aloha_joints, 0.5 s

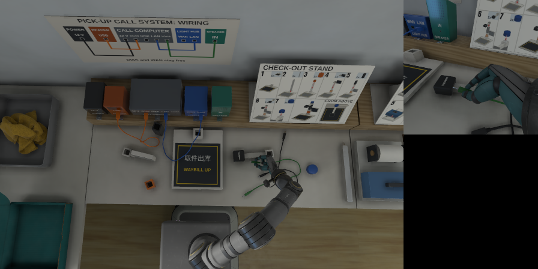R joints 48 38 -5 104 -109 -58 99, 432 -218 62, 11 61 -78, 98 -18 0, 0, tips 13 30 104, 14 49 105, 5 38 53. Torso joints 521. Base. Camera 272 22 1314, 22 0 -98, 1 -100 0
[0.844, 0.671, -0.092, 1.811, -1.895, -1.015, 1.733, 0.00, 0.013, 0.030, 0.104, 0.014, 0.049, 0.105, 0.005, 0.038, 0.053, 0.521, 0.000, 0.000, 0.000]

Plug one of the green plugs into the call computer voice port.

[0.861, 0.512, -0.108, 1.959, -1.654, -0.818, 1.842, 0.00, 0.014, 0.038, 0.102, 0.014, 0.042, 0.103, 0.005, 0.038, 0.053, 0.521, 0.000, 0.000, 0.000]
